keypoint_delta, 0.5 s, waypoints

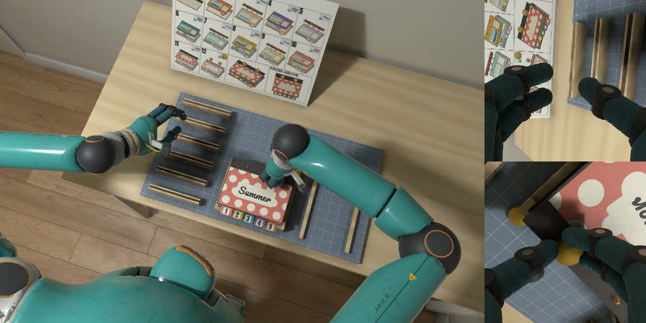R 92 936 262, 1 100 0, -82 1 -58, 9, tips 0 -14 144, 12 6 143, -12 19 147. L -159 863 370, 52 64 56, -19 73 -66, 20, tips 0 19 146, 12 -18 147, -12 -18 147. Base. Camera 1839, 0 95 30, 100 0 0

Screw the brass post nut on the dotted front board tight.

R497503502495500484502500516t500522489i500491496m500476490 L499500501501501499501501499t500501500i500500500m500500500 B500500500
